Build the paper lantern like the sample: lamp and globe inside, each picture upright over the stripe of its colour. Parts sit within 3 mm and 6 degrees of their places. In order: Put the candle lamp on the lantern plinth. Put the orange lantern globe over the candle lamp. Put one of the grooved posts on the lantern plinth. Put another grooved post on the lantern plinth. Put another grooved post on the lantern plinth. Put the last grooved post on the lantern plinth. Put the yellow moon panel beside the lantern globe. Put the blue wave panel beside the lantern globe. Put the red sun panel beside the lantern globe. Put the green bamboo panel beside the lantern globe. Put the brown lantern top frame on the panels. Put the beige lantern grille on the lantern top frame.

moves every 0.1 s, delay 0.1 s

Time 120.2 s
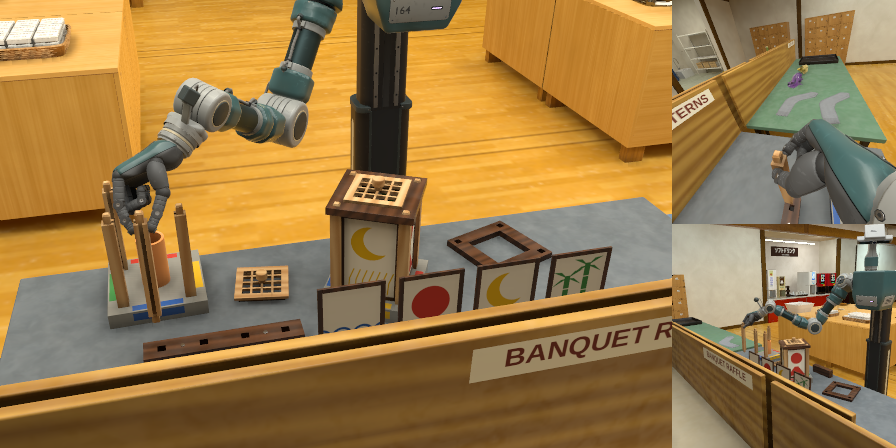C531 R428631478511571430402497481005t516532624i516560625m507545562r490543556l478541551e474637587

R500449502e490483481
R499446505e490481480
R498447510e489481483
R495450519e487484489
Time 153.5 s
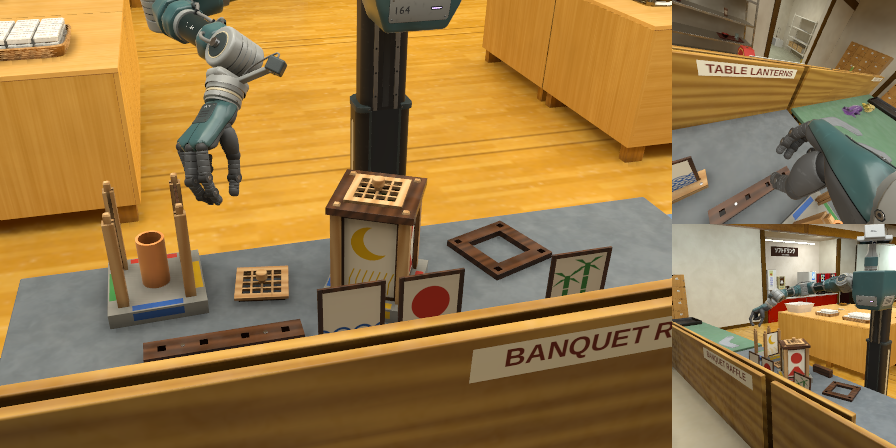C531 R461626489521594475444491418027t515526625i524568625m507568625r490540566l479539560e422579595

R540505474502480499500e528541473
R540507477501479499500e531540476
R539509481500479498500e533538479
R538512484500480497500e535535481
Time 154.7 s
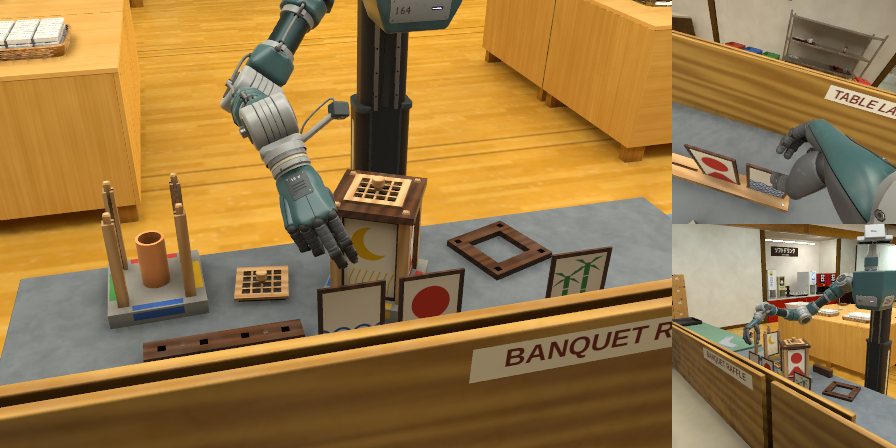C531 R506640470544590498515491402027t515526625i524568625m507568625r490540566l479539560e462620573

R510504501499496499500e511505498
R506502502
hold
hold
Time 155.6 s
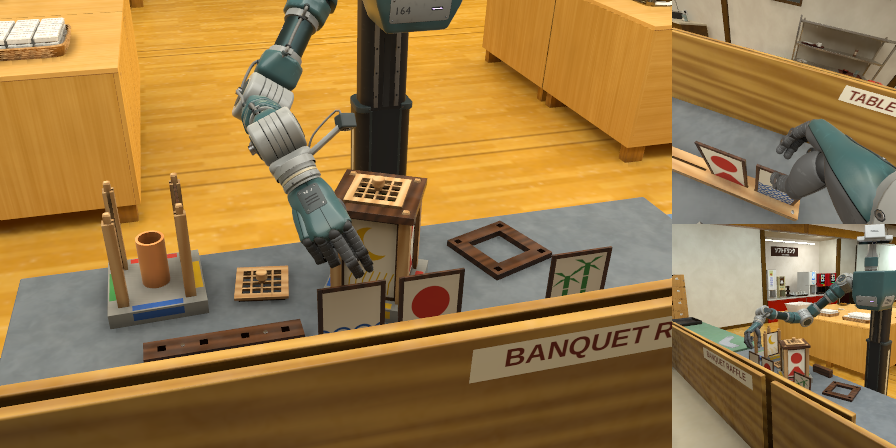C531 R510644470546589500520489403027t515526625i524568625m507568625r490540566l479539560e467623572

R506520501t500506499i500498500m500498500l500500499
R506517501500499500500t500504500i500498500m500498500l500501500
R506513502t500506500i500495500m500495500
R505509502i500495500
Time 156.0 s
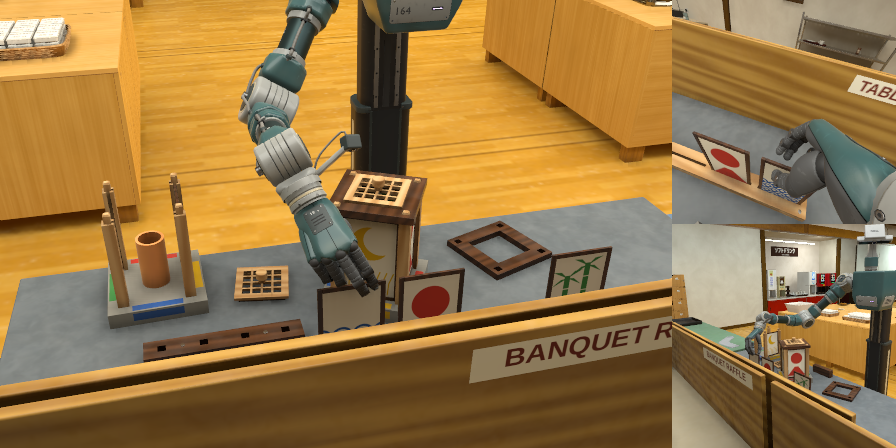C531 R512653470546589500521490403021t515530624i524566625m506566625r490540566l479539559e470625573

R503504502t500505500i500494500m500495500
Rt500505500i500494500m500495500
Rt500505500i500494500m500495500
Rt500505500i500494500m500495500l500499500
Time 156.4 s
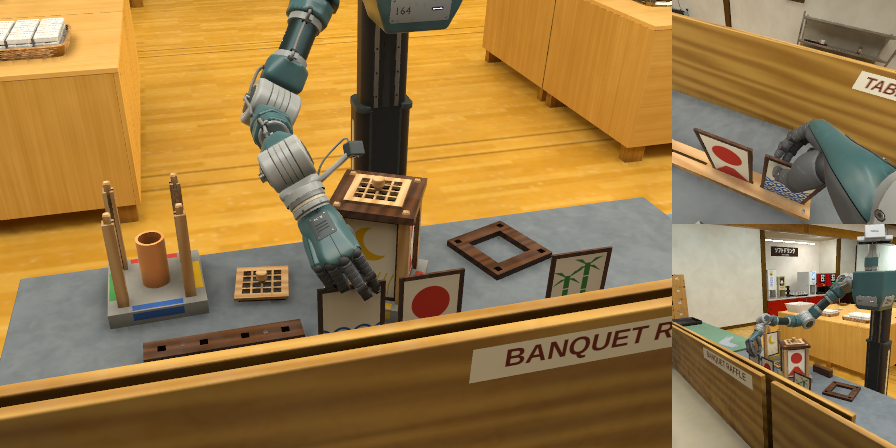C531 R513655470546589500521490403008t515536625i524559626m507559625r490540566l479540560e471626574

Rt500505500i500494500m500495500
Rt500505500i500494500m500495500
R500499501t500503499i499497499
Rt500508497i499496498m500498498l500500499
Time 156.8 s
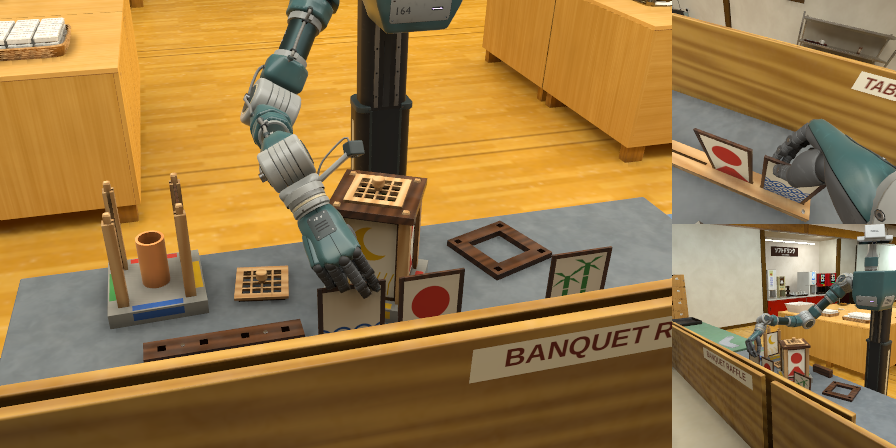C531 R513655470546589500521489403001t515538626i525554627m507555626r490540566l478539560e471626574

Rt501513495i498494497m499497497r500500497l501500497
Rt501515495i499496498
Ri499497498r500500497l501501497
Rt501514496i499497498r500500497l501501497
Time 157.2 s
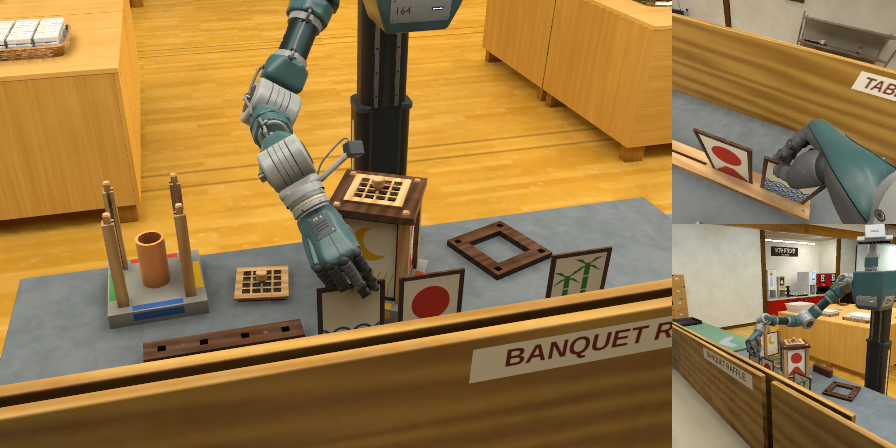C531 R513655470546589500521490403000t515538625i524552626m506554624r490540563l479539557e471626574

R501499501i499496497
R501495501r500500497l500500498
R501491502r500500497l500500498
R500484502
R500480502t501511496i498493498m500496499r500501497l500501498
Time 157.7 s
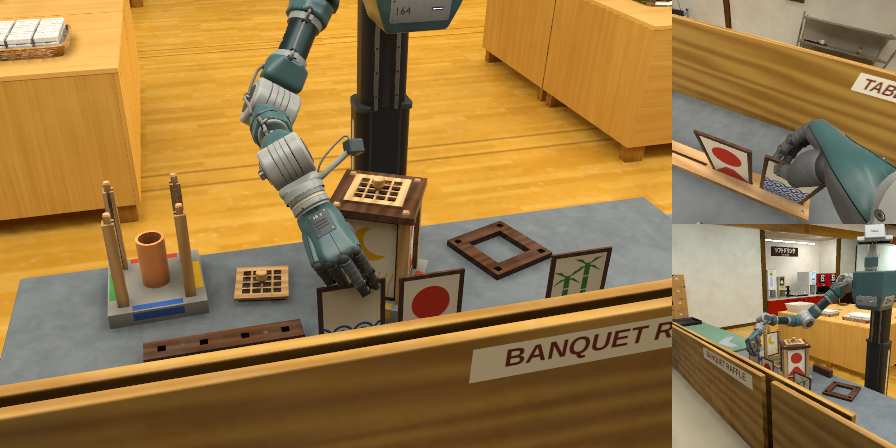C531 R513653470546589500521490403000t515540625i524555626m506555625r490540560l479540554e470625573

R501476501
R502476501
R501481501
R500487501m500495498r499501499l500501499
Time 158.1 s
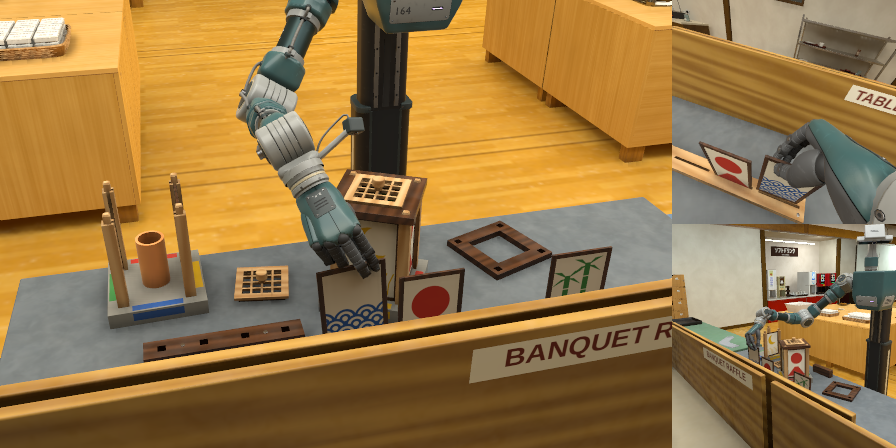C531 R513644470546589500521489403000t515540625i524554626m506555626r490541557l479541552e469623572

R500493502
R501497502
hold
R501499501
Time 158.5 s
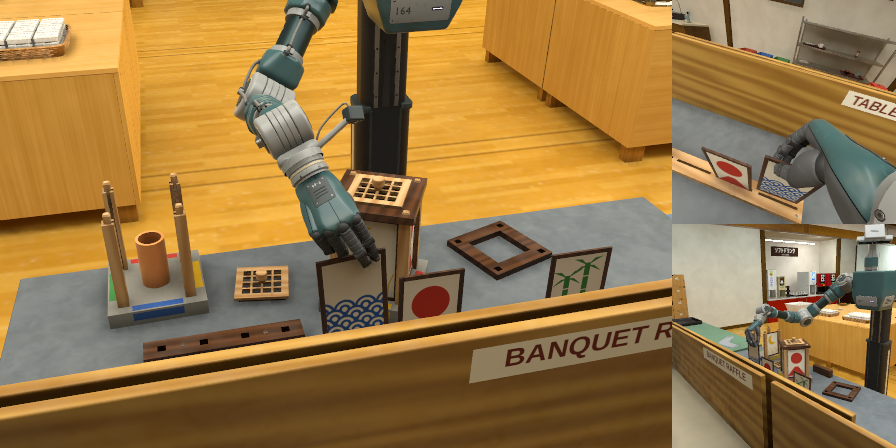C531 R513641470546589500521490403000t515540625i524554626m507555625r490542556l478542551e468622571

R501498501
R500495502
R498490503500501500500
R490485506
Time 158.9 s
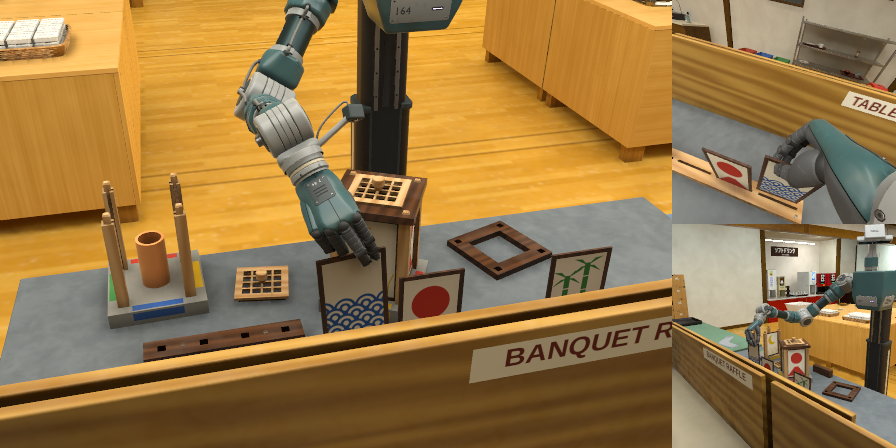C531 R513640470546589500521490403000t515540625i524554626m507555625r490542556l478542551e468622571

R481482510500500500500
R470480514
R463479517
R459479520
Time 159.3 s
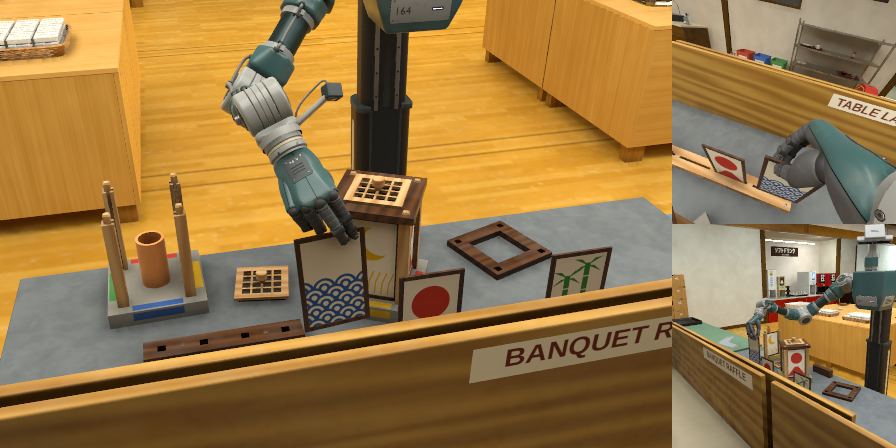C531 R503632474546589500520489403000t515540625i524554626m507555625r490542556l478542551e462620574

R458479520501499500500
R458479520
R458479520
R458479520501500500500
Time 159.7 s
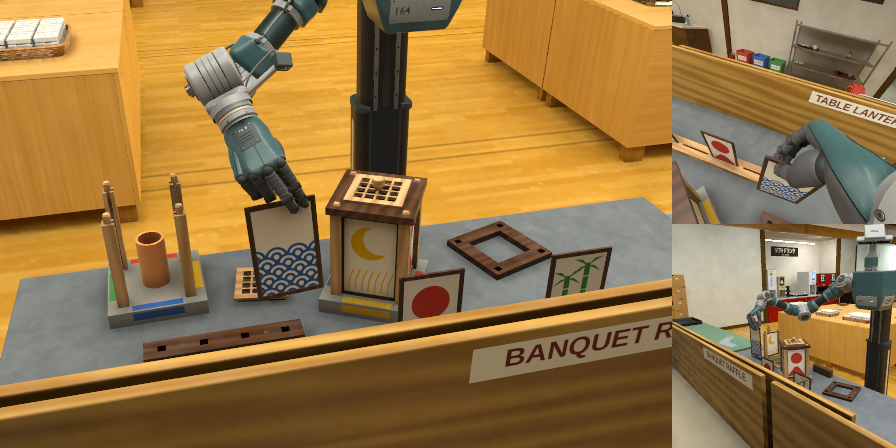C531 R485623483546589501521490403000t515540625i524554626m507555625r490542556l478542551e450617580

R458478520
R458478520
R458478520
R458479520501499501500
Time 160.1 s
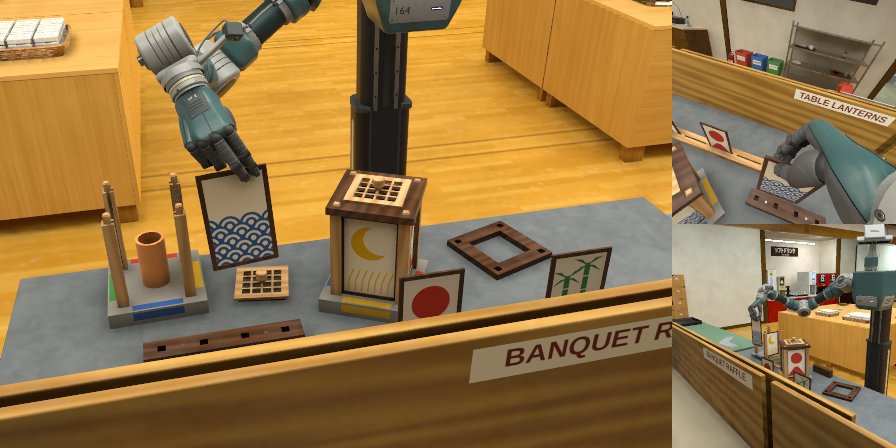C531 R466614491546589501521490403000t515540625i524554626m507555625r490542556l478542551e440611587

R458479520
R458479520
R458479520501500500500
R458479520
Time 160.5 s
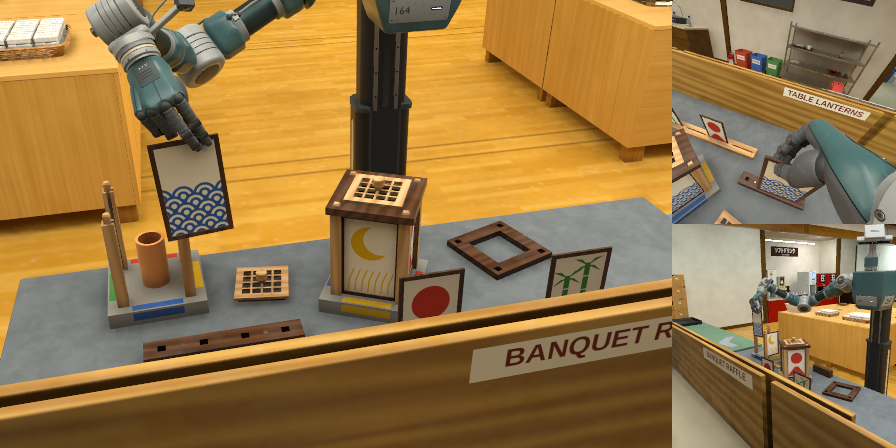C531 R447606500545589502522491403000t515540625i524554626m507555625r490542556l478542551e432605592

R459479520
R464481519
R470485516
R479493512
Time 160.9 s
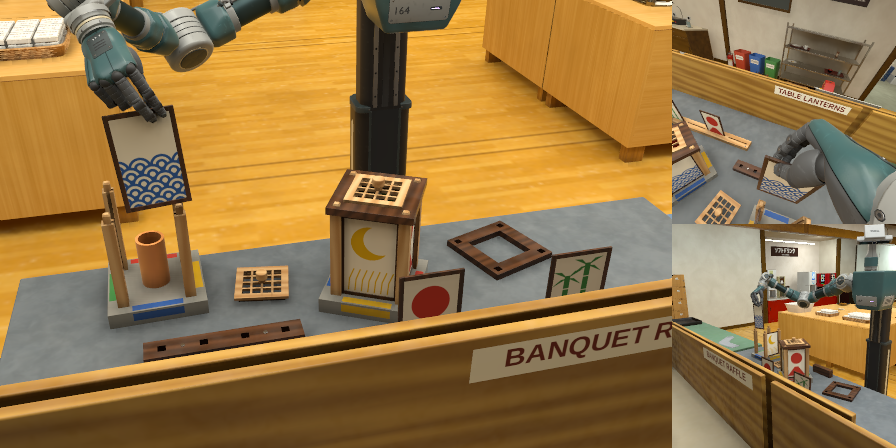C531 R430597507545589503522492403000t515540625i524554626m507555625r490542556l478542551e427598596

R486501508501500501500
R493507505
R498509503
hold
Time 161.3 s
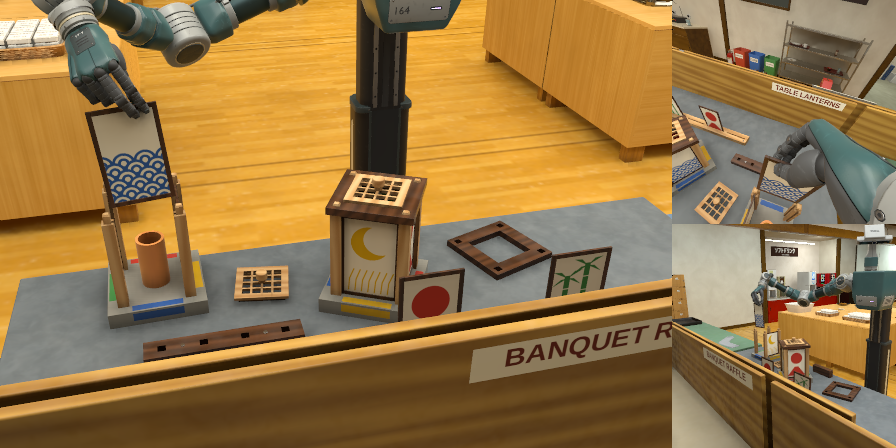C531 R425598510544590503522493403000t515540625i524554626m507555625r490542556l478542551e426596597

hold
R502499502
hold
hold
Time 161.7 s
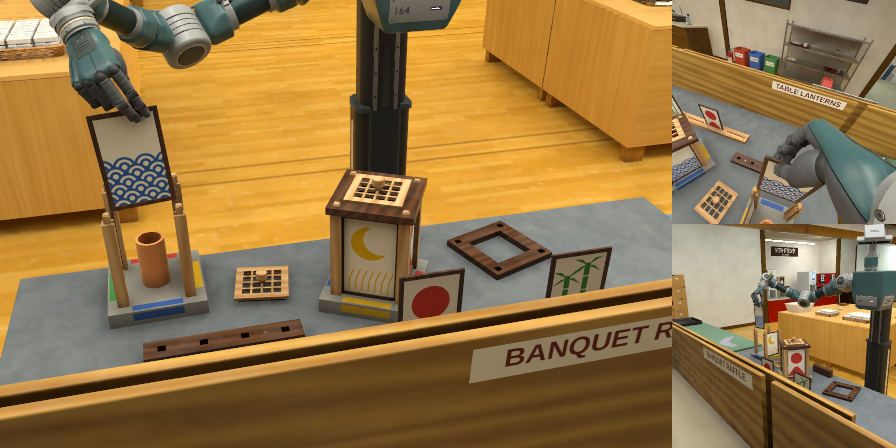C531 R425600510544590503522493403000t515540625i524554626m507555625r490542556l478542551e426597597

hold
hold
R502499502500500501500
R503500502499501502500
R505502502499501504500
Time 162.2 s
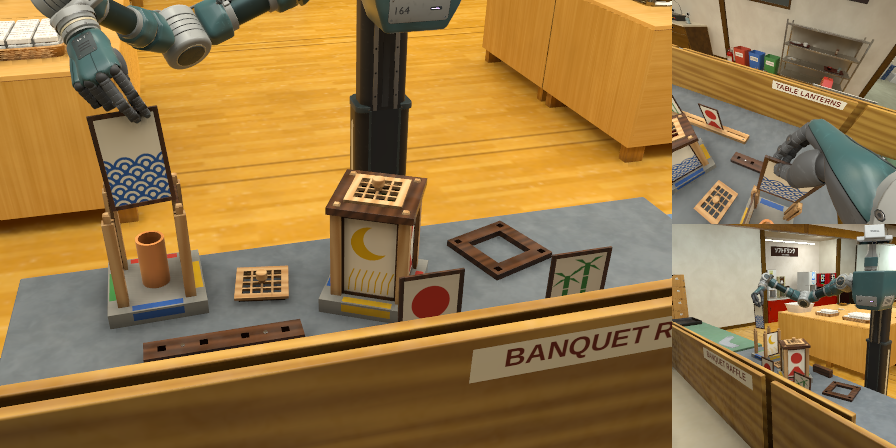C531 R425600510543590503522493403000t515540625i524554626m507555625r490542556l478542551e426597597

R506504502499501505500
R504506502
R502509502499501501500
R501508502
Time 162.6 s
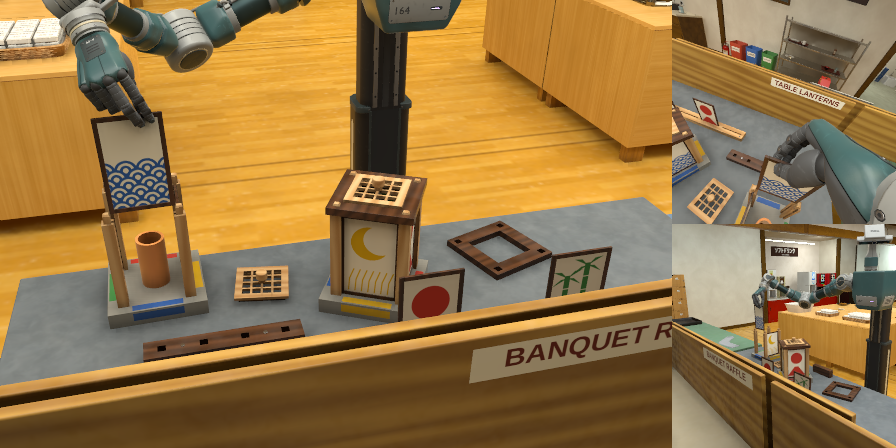C531 R426602510539592502521493402000t515540625i524554626m507555625r490542556l478542551e427599599

R501506502
R501503502
hold
hold
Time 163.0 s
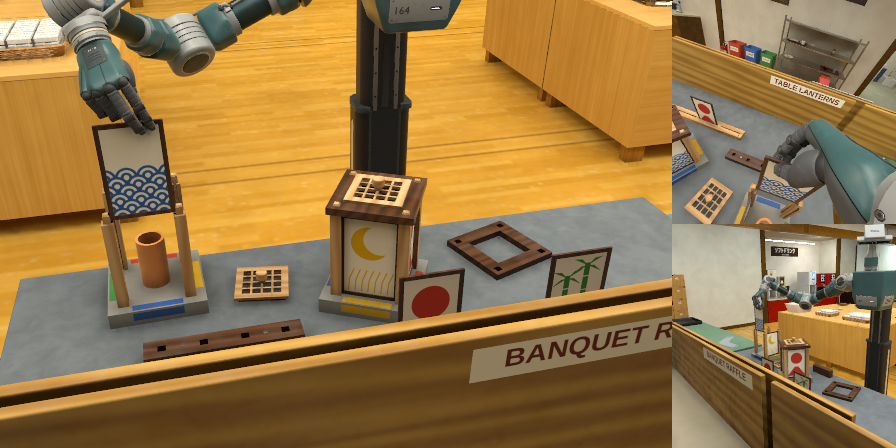C531 R426605510539592501520492402000t515540625i524554626m507555625r490542556l478542551e427602600

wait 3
R501500501
R501502501
R502505501
R502506502
R501505502
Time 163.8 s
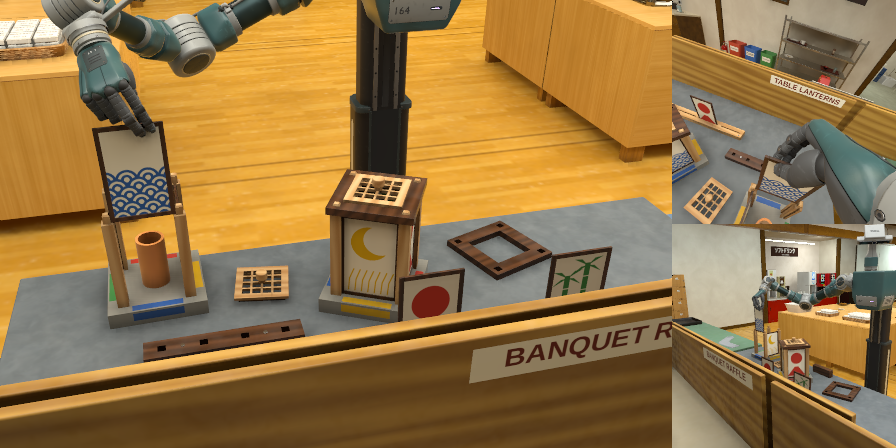C531 R426606510539592501520492402000t515540625i524554626m507555625r490542556l478542551e428602600

R501504502
hold
hold
hold
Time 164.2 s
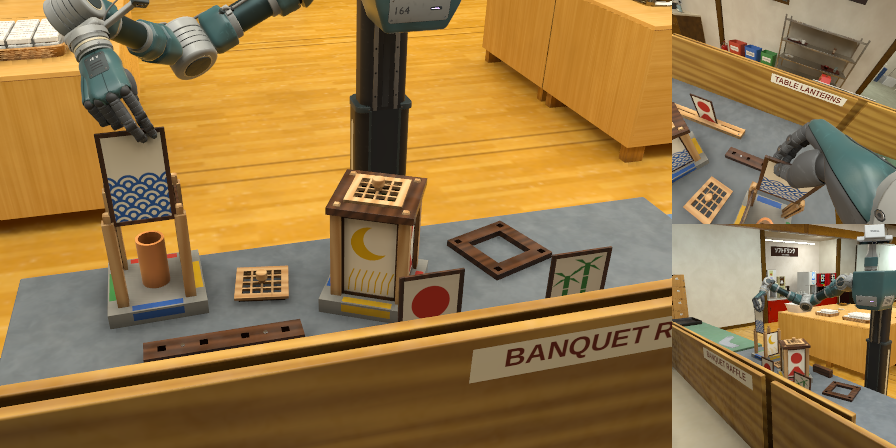C531 R426608510539592501520492402000t515540625i524554626m507555625r490542556l478542551e428603600

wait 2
R500503502
R500507502
R501515502
R501522501
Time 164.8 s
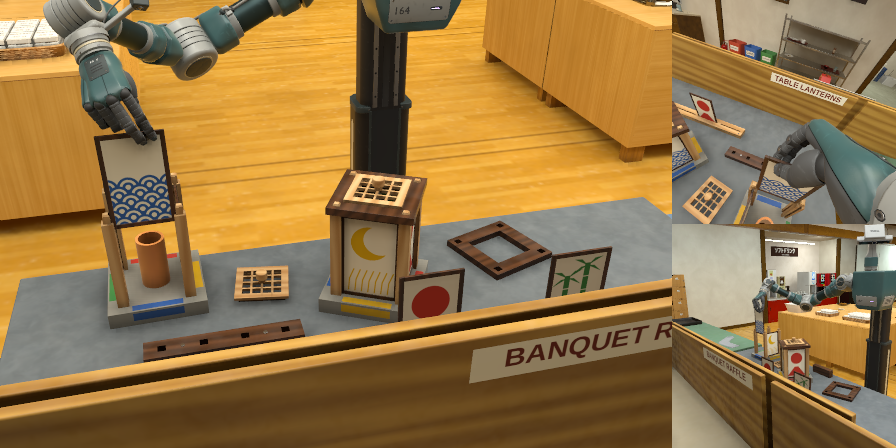C531 R426610510539592501520492402000t515540625i524554626m507555625r490542556l478542551e428604601

R501529502
R501533502
R501535502500501501500
R501535502
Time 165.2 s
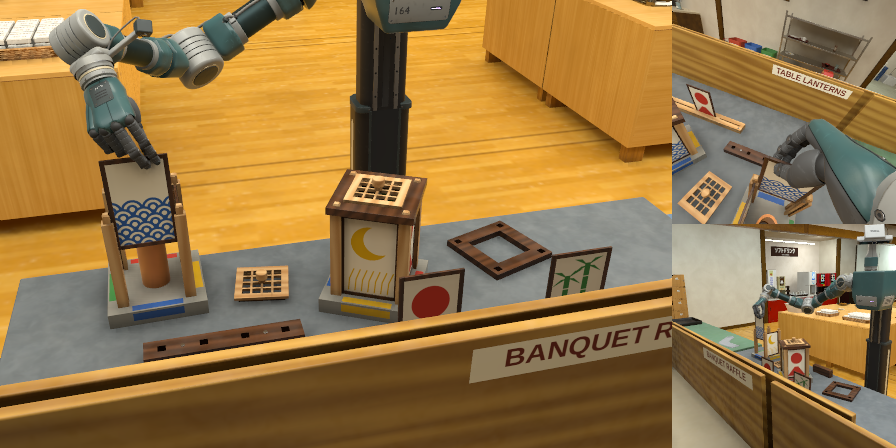C531 R426622510539592501520492402000t515540625i524554626m507555625r490542556l478542551e431610602

R501535502
R501534502
R501531502
R501527502
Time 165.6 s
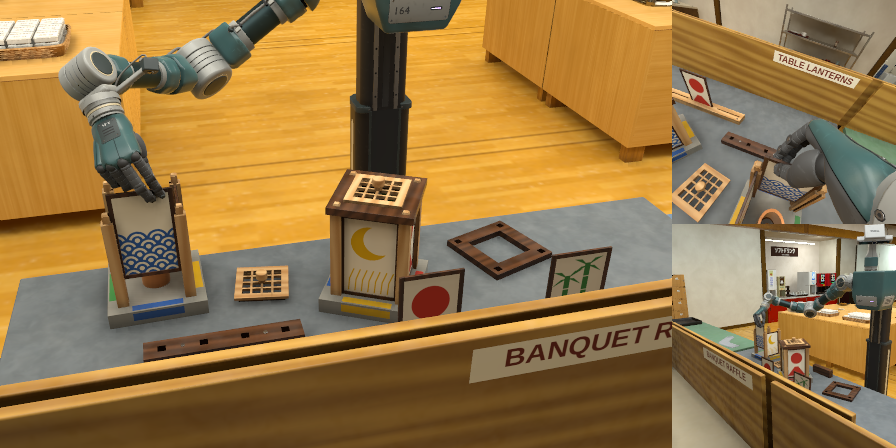C531 R426637510539592501519493402000t515540625i524554626m507555625r490542556l478542551e434616604

R501520501
R500513501
R501508501
R501507502
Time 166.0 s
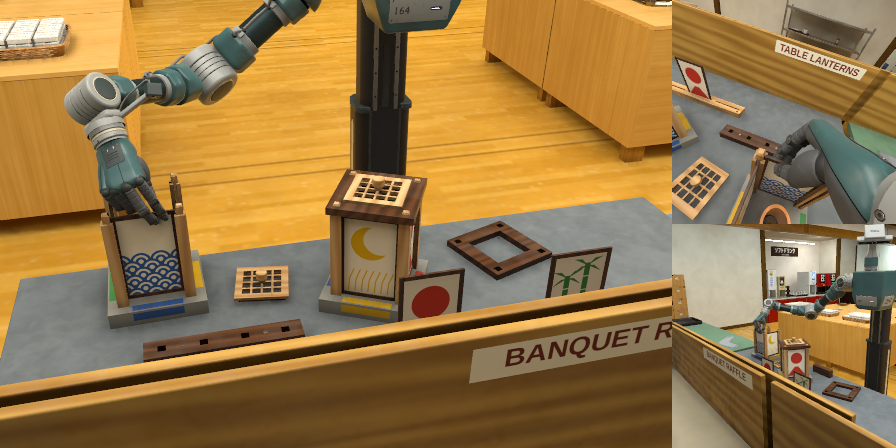C531 R425647510538592501519493402000t515540625i524554626m507555625r490542556l478542551e436619605

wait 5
Rt501506498i500497499m500497499
Rt501500500i500499500m500499500
Rt500499500i500501500m500501500
Rt500499500i499502500m500502500
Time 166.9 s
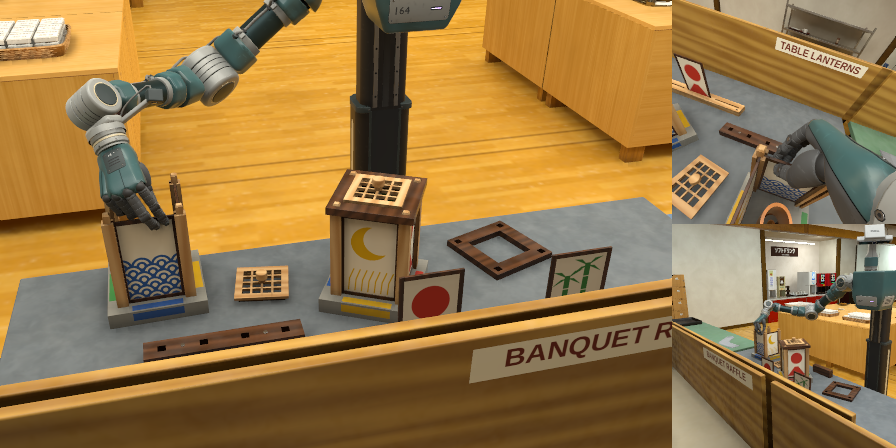C531 R425649510538592500519493402002t515538625i524555626m507555626r490542556l478542551e437620605

Rt500498500i500503500m500503500
Rt500498500i500503500m500503500
Rt500492500i500508500m500508500r500499504l500499501
Rt500491499i500509499m500508499l501498505
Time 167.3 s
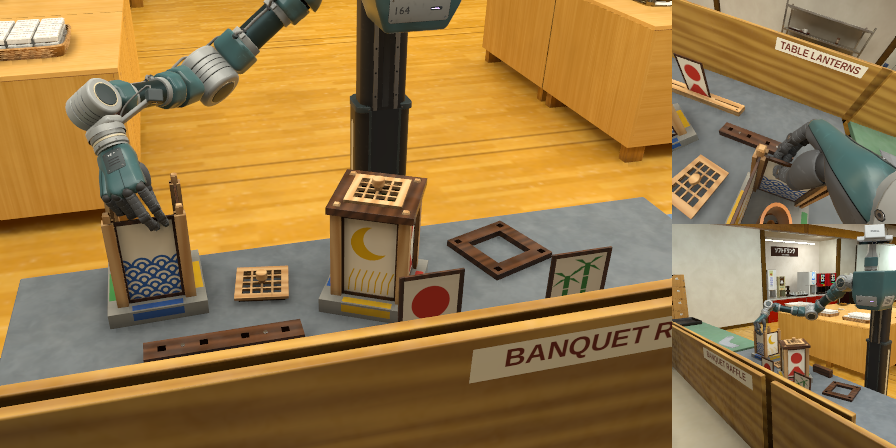C531 R425649510538592500519493402007t515536625i524558626m507559626r490542556l478542551e437620605

Ri500507499r501497505l500499504
Rm500502500r500499505l500499503
Rt500499500r500500504l500500502
Rr500501504
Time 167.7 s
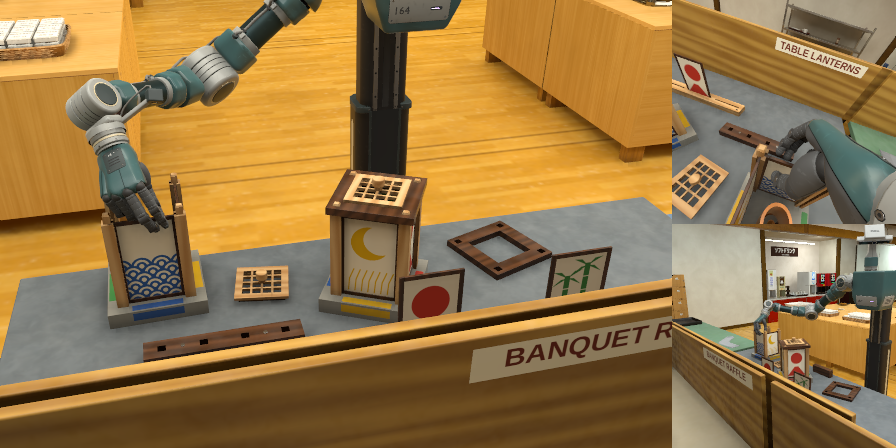C531 R425649510538592500519493402023t515528624i524566625m507566625r490539563l478540555e437620605

Rr500500502l501500502
Rr500500502
Rl500500502
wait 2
R500494501
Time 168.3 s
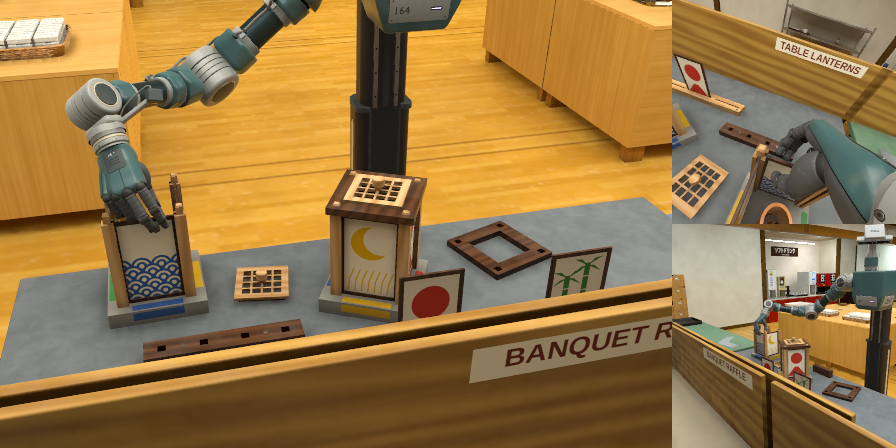C531 R425649510538592500519493402022t515528624i524566625m507565625r490540566l478540559e437620605

R498488501l501499501
R496479501
R496471501t500497500i500502500m499503500
R499467500500500501500
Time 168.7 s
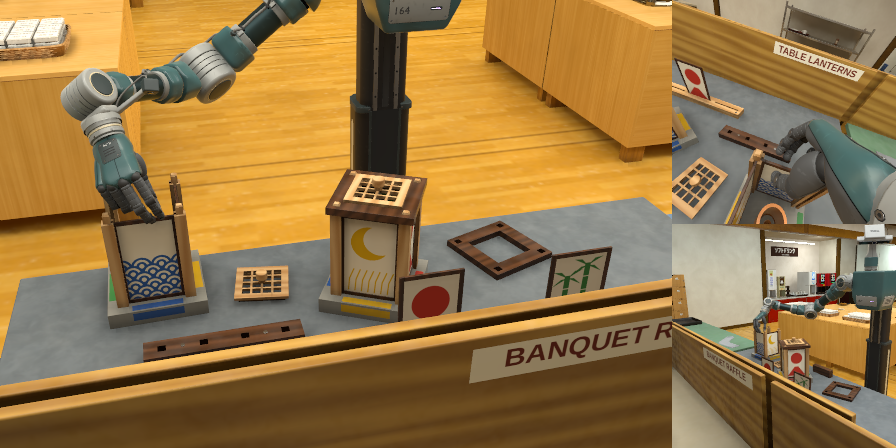C531 R424643510538592500519493402022t515528624i524566625m507565625r490540566l479539560e435618604

R506469498499500503500i500502500
R518479496499500505500m500501500
R531489494498500507500
R542498492498500510500
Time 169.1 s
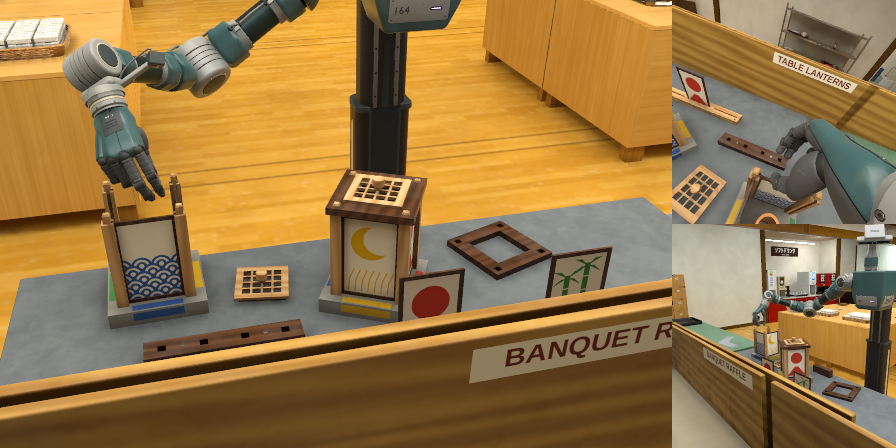C531 R428632508533594499519493402028t515525624i524568625m506568625r490540566l479539560e433615604

R549502490497500511500
R552504489497500512500
R553505489496500512500
R553504489496500512500
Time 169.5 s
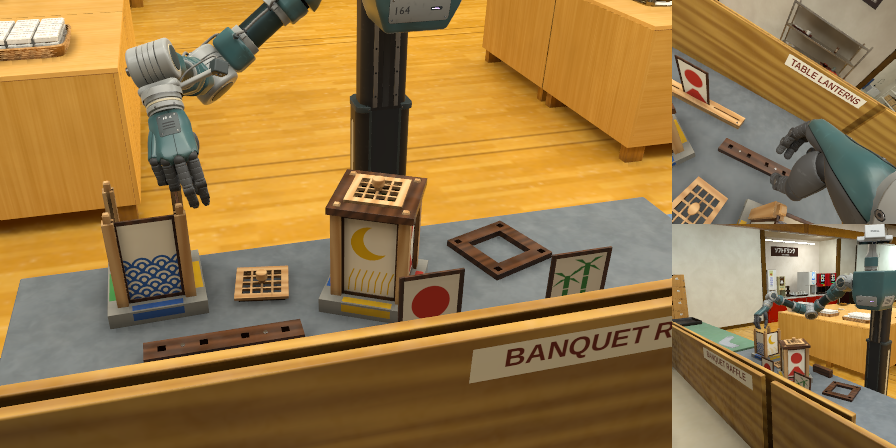C531 R449633503517599496521493402028t515525624i524568625m506568625r490540566l479539560e436619604

R554504489496499511500
R554504489497499511500
R554504490497500512500
R553504490496500512500
